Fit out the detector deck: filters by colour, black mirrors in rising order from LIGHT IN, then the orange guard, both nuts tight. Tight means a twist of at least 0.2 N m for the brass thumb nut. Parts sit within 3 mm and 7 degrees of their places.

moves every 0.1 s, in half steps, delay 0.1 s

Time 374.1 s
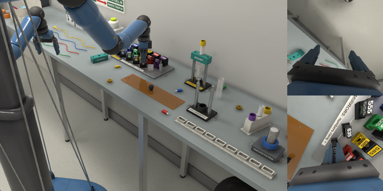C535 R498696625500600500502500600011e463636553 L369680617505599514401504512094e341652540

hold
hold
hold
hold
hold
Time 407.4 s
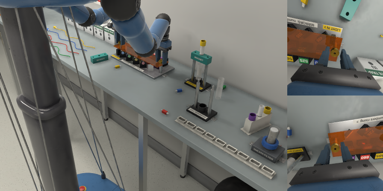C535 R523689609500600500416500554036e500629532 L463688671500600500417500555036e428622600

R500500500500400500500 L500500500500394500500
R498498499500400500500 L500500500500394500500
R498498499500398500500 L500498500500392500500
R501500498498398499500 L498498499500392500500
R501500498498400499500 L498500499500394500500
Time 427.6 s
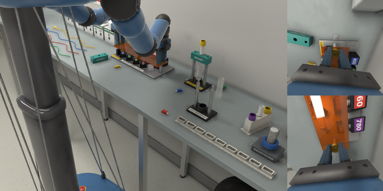C535 R522689609500600500583500556024e500628533 L463689671500600500591500541024e428621600

R501498498501602498500 L501498498500602500500
R501498498501576498500 L500498500500576500500
R501498498501534498500 L500498500500534500500
hold
hold
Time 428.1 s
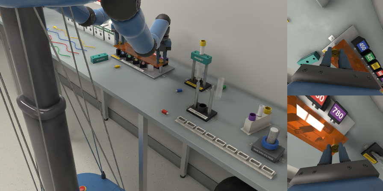C535 R522689609500600500600500504024e500629532 L463689671500600500599500488024e428621600

R501498498500498500512 L500498500500498500512
hold
hold
hold
hold
R500500500
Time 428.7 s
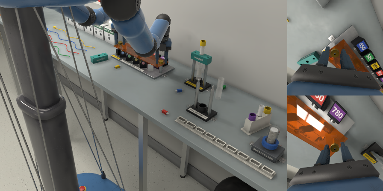C535 R523689609500600500600500505036e500629532 L463689671500600500599500488036e428621600

R500500500500496500500 L501500498500496500500
R500500500500482500500 L501500498500482500500
R498500499500462500500 L498500499500462500500
R498500499500430500500 L498500499500430500500
R500500500500404500500 L500500500500404500500
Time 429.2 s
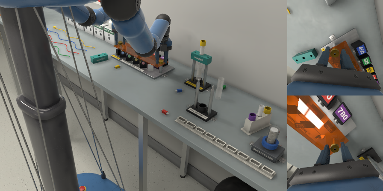C535 R523689609500600500596500527036e500629532 L463689671500600500599500511036e428621600

R500500500500394500500 L500500500500394500500
R500498500500392500500 L500500500500392500500
R498500499500392500500 L500498500500392500500
R498500499500392500500 L500498500500392500500
R500498500500392500500 L500498500500392500500
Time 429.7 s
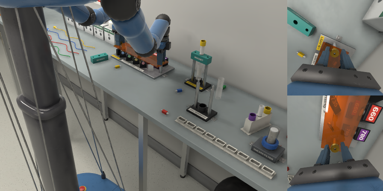C535 R522689609500600500528500596036e500629532 L463689671500600500543500590036e428621600

R500498500500392500500 L499500497500392500500
R501500498500392500500 L499500497500392500500
R501500498500392500500 L500500500500392500500
R500498500500390500500 L500498500500392500500
R500498500498392499500 L500498500500392500500
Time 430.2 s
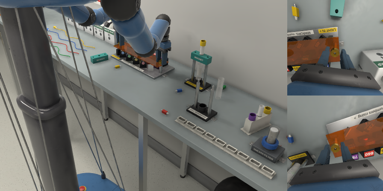C535 R523689609500600500424500565036e500629532 L463689671500600500436500577036e428621600

R498500499498392499500 L500500500500392500500
R498500499500392500500 L500500500500392500500
R500500500500392500500 L498498499500392500500
R500498500500392500500 L499498497500392500500
R500498500500392500500 L501500498500392500500
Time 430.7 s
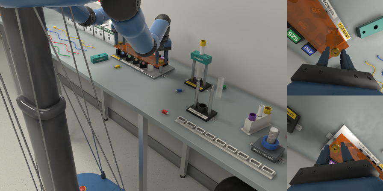C535 R523689609500600500402500478036e500629532 L463689671500600500400500495036e428621600

R501500498500392500500 L500500500500392500500
R501500498500390500500 L500498500500392500500
R498500499500392500500 L500498500500392500500
R498498499500392500500 L500500500500392500500
R500498500500402500500 L500500500500402500500
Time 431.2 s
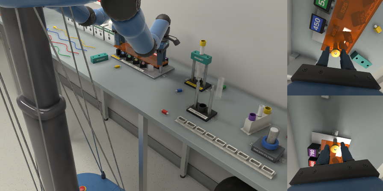C535 R523689609500600500469500405036e500629532 L463689671500600500454500411036e428621600

R500500500500442500500 L500498500500442500500
hold
L500500500500498500500
R500498500500500500464 L500500500500500500464
hold
hold
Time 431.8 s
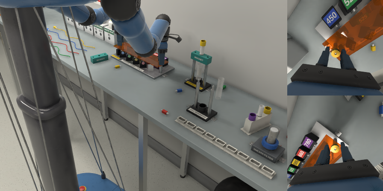C535 R523689609500600500505500400036e500629532 L463689671500600500488499401036e428621600

hold
hold
hold
L499498502
hold
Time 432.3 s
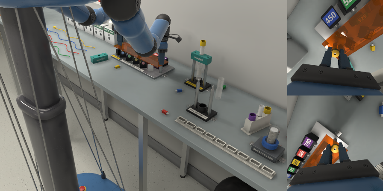C535 R523689609500600500505500400024e500628533 L463689671500600499488499401025e428621600

R500500500500510500500 L499498502503508499500
R500500500500550500500 L499498502501544498500
R500500500500588500500 L499498502501580498500
R500500500500604500500 L499498502501594498500
R500500500500606500500 L501498503500596500500
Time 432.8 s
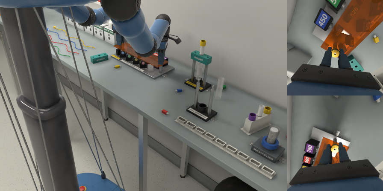C535 R523689609500600500470500405024e500628532 L463689671500600499457499410024e428621600

R500500500500606500500 L501498503500596500500
R500500500500606500500 L501498503501596498500
R500500500500606500500 L501498503501596498500
R500500500500606500500 L501498503501596498500
R502500501500608500500 L501498503501596498500
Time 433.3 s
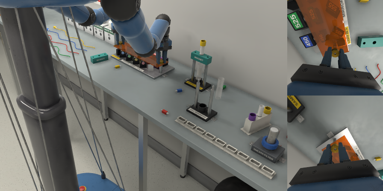C535 R522689609500600500401500485024e500629532 L463689671500600499401500488024e428621600

R502500501500606500500 L501498503501596498500
R502500501500606500500 L501498503501596498500
R502500501500606500500 L501498503501596498500
R502500501500606500500 L501498503500596500500
R502500501500606500500 L501498503500596500500
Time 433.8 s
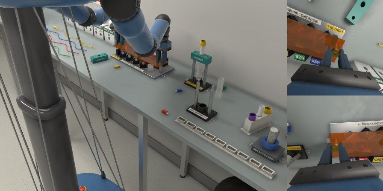C535 R522689609500600500436500576024e500629532 L463689671500600500430500572024e428621600

R502500501500606500500 L501498503501596498500
R502500501500602500500 L501498503500592500500
R503498499500580500500 L501498503500574500500
R503498499500558500500 L502498501500558500500
R503498499500552500500 L502498501500552500500
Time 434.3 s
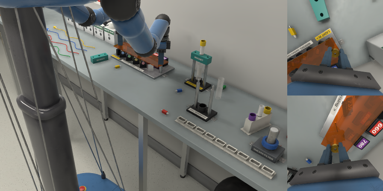C535 R522689609500600500518500598024e500629532 L463689671500600500503500600024e428622600

R503498499500550500500 L502498501500550500500
R503498499500550500500 L502498501500550500500
R503498499500546500500 L502498501500548500500
R503498499500528500500 L501498503501530498500
hold
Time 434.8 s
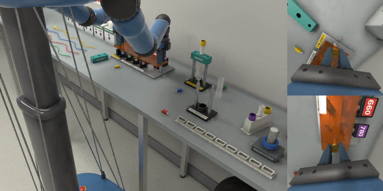C535 R522689609500600500557500582025e500629532 L463689671500600500545500589025e428621600

hold
R501498498499518497500 L501498503500518500500
R501498498499530497500 L501498503500530500500
R500500500500520500500
L501498503503508499500
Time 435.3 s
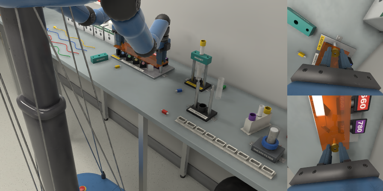C535 R523689609501600500568500574026e500629532 L463689671500600499556501583026e428621600

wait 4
R499500502500502500500
hold
hold
R499500502500502500511
hold
hold
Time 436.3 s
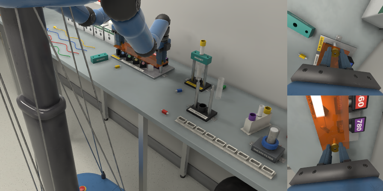C535 R523689609501600500569500573025e500628533 L463689671500600500558500582026e428621600

hold
R499500502
L501498503500500500500
R500500500 L501498503500500500510
hold
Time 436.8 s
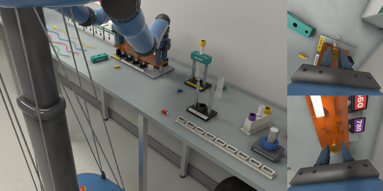C535 R522689609500600500569500572036e500628533 L463689671500600500558500582026e428621600

hold
hold
L500498500
hold
R498486499 L499488497
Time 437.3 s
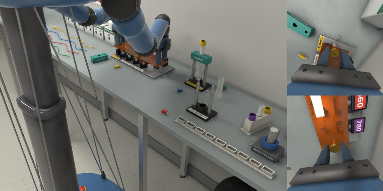C535 R522689610500600500569500572036e500628533 L463689671500600500558500582036e428621600

R499466497 L499466497
R490452490504500500500 L488452489503500499514
R471452474508500498500 L471452474506500497500
R455454462511500497500 L457454462509500496500
R443458451515500497500 L444460449512500495500
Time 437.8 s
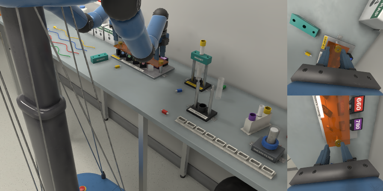C535 R517678605502600505569495572036e496635526 L458678667502600505558495581036e423631592

R436466443517500498500 L434466442513500494500
R444474449514500499500 L443476447512500495500
R458482464510500499500 L459482463508500498500
R479492481505500499500 L477492480
L494500494500500500500
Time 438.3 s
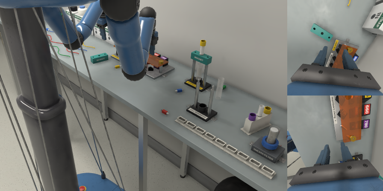C535 R504671593504598518569485571036e489646511 L445671655506599514558485580050e414643578

hold
hold
hold
hold
R498498496 L498498499
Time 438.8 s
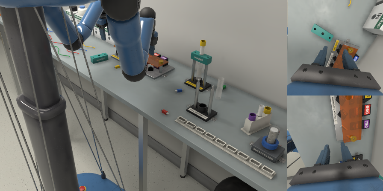C535 R505672594503598517569485571036e489646511 L445672655506599514558485580050e414644578

L497498501
hold
L500500500
hold
hold
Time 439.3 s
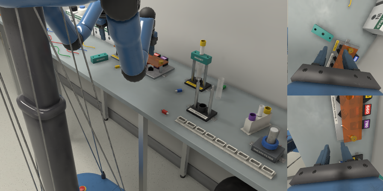C535 R504672593503598517569485571036e489646511 L445672655506599514558485580050e414643578

hold
hold
hold
hold
hold
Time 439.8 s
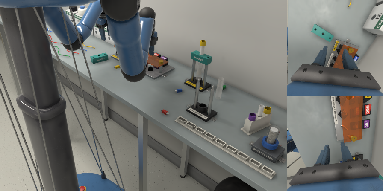C535 R504672593503598517569485571036e489646511 L445672655506599514558485580050e413644578

hold
hold
hold
hold
hold
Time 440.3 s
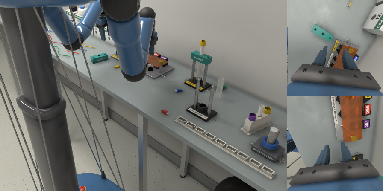C535 R504672593503598517569485571036e489646511 L445672655506599514558485580050e413644578

done
